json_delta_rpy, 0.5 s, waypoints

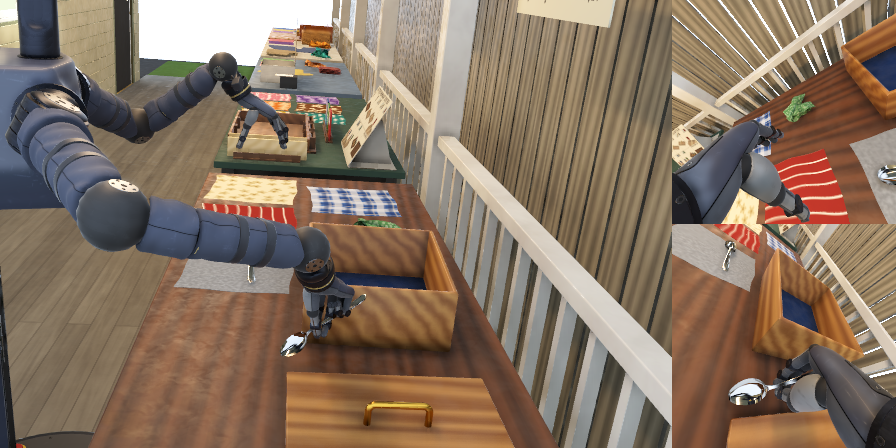R 515 -388 84, 0 0 -100, 67 75 0, 0, tips 15 43 124, 24 53 125, 7 53 125, -10 41 60, -22 40 54. L 555 302 262, 0 0 -100, -100 0 0, 96, tips 15 12 123, 21 -106 124, 4 -106 125, -13 -107 122, -28 -104 102. Base. Camera 152 -1453 686, 32 89 -33, 95 -31 8

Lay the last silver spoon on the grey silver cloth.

{"right": {"position": {"x": -57.1, "y": 17.9, "z": 0.6}, "rotation": {"roll": 0.0, "pitch": -0.1, "yaw": -15.2}, "thumb": {"thumb_x": 1.2, "thumb_y": 8.8, "thumb_z": -3.2}, "index": {"index_x": -1.4, "index_y": -4.1, "index_z": -2.1}, "middle": {"middle_x": -0.7, "middle_y": -4.2, "middle_z": -2.3}, "ring": {"ring_x": -0.6, "ring_y": 1.7, "ring_z": -3.8}, "little": {"little_x": 0.1, "little_y": 1.3, "little_z": -2.9}}, "left": {"position": {"x": 0.1, "y": 0.1, "z": 0.0}}, "base": {"forward": 0.1, "left": 0.0, "turn_left": 0.0}}
